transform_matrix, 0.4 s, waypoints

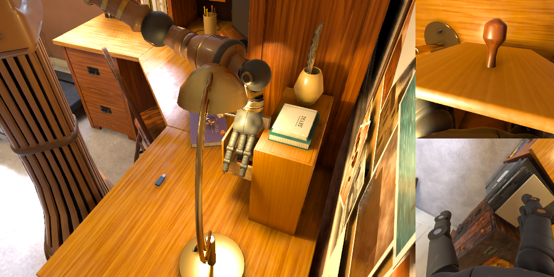R 699 -237 354, 0 0 -100, 0 100 0, 126, tips 0 -75 145, 23 74 147, 0 74 147, -23 74 147. L 528 642 204, 15 -14 -98, -69 69 -20, 17, tips 0 20 129, 23 -88 139, 0 -15 131, -23 -87 140. Camera 1078 364 816, -71 22 -67, 33 94 -4
right matrix: -1.000 0.000 -0.001 0.699 0.000 1.000 0.000 -0.237 0.001 0.000 -1.000 0.354; gripper: 0.126; thumb: 0.000 -0.075 0.145; index: 0.023 0.074 0.147; middle: 0.000 0.074 0.147; ring: -0.023 0.074 0.147
left matrix: -0.706 -0.693 0.145 0.528 -0.708 0.692 -0.140 0.642 -0.003 -0.202 -0.979 0.204; gripper: 0.017; thumb: 0.000 0.020 0.129; index: 0.023 -0.088 0.139; middle: 0.000 -0.015 0.131; ring: -0.023 -0.087 0.140

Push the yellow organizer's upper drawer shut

left matrix: -0.706 -0.693 0.145 0.528 -0.708 0.692 -0.140 0.642 -0.003 -0.202 -0.979 0.210; gripper: 0.019; thumb: 0.000 0.019 0.129; index: 0.023 -0.101 0.130; middle: 0.000 -0.018 0.130; ring: -0.023 -0.101 0.130
